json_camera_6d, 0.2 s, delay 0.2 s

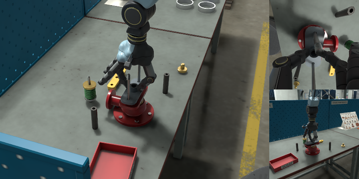R -2 -17 1253, -5 78 62, -94 -25 23, 22, tips 0 -24 175, 30 108 170, 0 21 177, -30 114 166. Camera 881, 1 -79 -61
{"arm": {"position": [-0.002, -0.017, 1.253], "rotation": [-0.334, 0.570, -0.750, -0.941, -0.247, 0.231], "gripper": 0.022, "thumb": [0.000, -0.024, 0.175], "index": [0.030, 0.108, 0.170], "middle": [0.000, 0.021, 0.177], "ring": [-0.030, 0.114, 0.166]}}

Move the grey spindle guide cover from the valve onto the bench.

{"arm": {"position": [-0.001, -0.074, 1.210], "rotation": [-0.334, 0.570, -0.750, -0.941, -0.248, 0.231], "gripper": 0.007, "thumb": [0.000, -0.005, 0.168], "index": [0.030, 0.108, 0.170], "middle": [0.000, -0.007, 0.164], "ring": [-0.030, 0.103, 0.173]}}
